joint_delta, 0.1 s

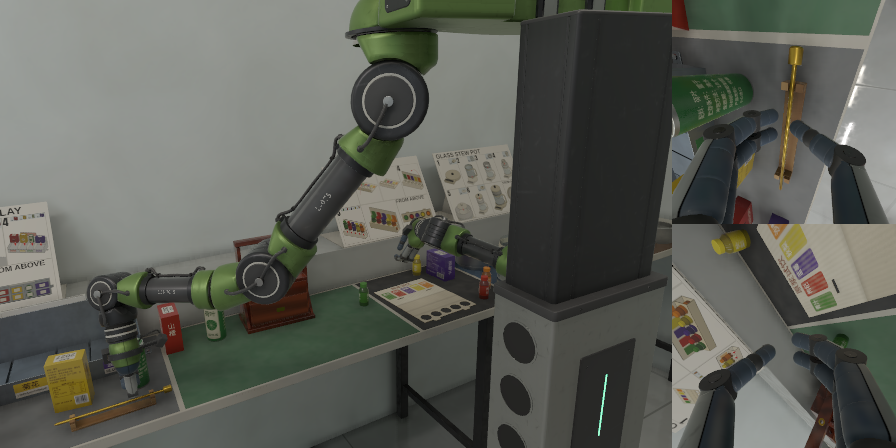R joints -18 -7 105 -61 -34 -98, 609 -128 166, 70 9 -71, -67 42 -61, 18, tips 0 -18 146, 12 17 147, -12 17 147. L joints 54 32 55 -15 -99 -51, 426 687 58, 35 2 -94, -94 -6 -35, 13, tips 0 15 146, 12 -15 147, -12 -14 146. Torso joints 705. Base. Camera -577 626 664, 88 -39 -27, -42 -91 -4

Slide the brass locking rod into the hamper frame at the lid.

R500500500500500500499t500500500i500500500m500500500 L496521424500547518499t500500500i500500499m500500500 B500500500
